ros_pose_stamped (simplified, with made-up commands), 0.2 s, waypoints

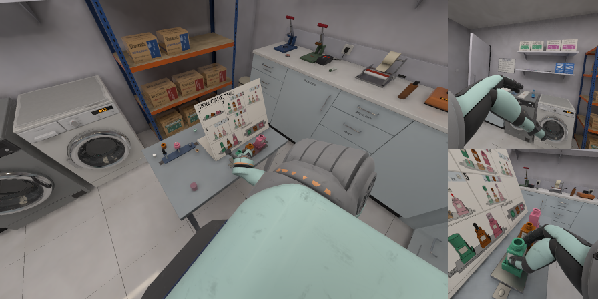R 275 -445 48, 58 -14 -80, -19 -98 3, 23, tips 19 22 104, 19 58 105, 9 57 104. L 280 458 469, 65 -61 -46, -76 -51 -40, 81, tips 13 10 103, 18 -89 104, 3 -89 105. Base. Head -49 51. Camera 37 -49 657, 41 -48 -78, -75 -66 1
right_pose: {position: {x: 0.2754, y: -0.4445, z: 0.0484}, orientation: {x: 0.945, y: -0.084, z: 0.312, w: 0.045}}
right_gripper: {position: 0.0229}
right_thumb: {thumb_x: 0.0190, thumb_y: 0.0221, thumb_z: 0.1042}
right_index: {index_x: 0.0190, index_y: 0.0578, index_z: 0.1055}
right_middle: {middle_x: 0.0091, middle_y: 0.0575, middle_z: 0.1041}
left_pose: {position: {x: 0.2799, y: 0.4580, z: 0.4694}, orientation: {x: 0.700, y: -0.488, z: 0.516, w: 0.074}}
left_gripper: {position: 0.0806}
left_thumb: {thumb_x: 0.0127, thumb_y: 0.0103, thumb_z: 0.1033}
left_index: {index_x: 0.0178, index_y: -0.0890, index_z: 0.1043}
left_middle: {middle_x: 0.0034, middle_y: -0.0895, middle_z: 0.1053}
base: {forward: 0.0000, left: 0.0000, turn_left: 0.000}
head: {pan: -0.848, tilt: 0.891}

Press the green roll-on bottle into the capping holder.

right_pose: {position: {x: 0.2771, y: -0.4460, z: 0.0310}, orientation: {x: 0.948, y: -0.089, z: 0.303, w: 0.040}}
right_gripper: {position: 0.0082}
right_thumb: {thumb_x: 0.0184, thumb_y: 0.0635, thumb_z: 0.0809}
right_index: {index_x: 0.0169, index_y: 0.0331, index_z: 0.0955}
right_middle: {middle_x: 0.0043, middle_y: 0.0360, middle_z: 0.0941}
left_pose: {position: {x: 0.2828, y: 0.4543, z: 0.4703}, orientation: {x: 0.701, y: -0.489, z: 0.514, w: 0.074}}
base: {forward: 0.0000, left: -0.0001, turn_left: 0.000}
head: {pan: -0.847, tilt: 0.891}
